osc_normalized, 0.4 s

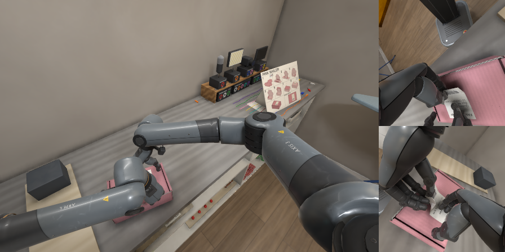R 540 20 900, -3 -29 -96, -12 95 -29, 50, tips 17 13 123, 26 78 124, 6 81 125, -16 81 121. L 474 35 902, 71 7 -70, 59 48 65, 0, tips 17 -38 123, 24 -49 124, 6 -46 122, -13 -48 121. Base. Camera 131 -25 1475, 73 -22 -65, -29 -96 0

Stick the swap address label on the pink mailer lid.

[-0.003, 0.003, -0.043, 0.000, 0.000, 0.000, -0.12, 0.000, 0.000, 0.000, 0.003, 0.014, -0.001, 0.000, 0.000, 0.000, 0.000, 0.000, 0.000, 0.003, -0.002, 0.018, 0.000, 0.000, 0.000, 0.99, -0.009, 0.057, 0.013, 0.004, -0.046, 0.012, 0.000, -0.031, 0.002, 0.003, -0.015, 0.000, 0.000, 0.000, 0.000]
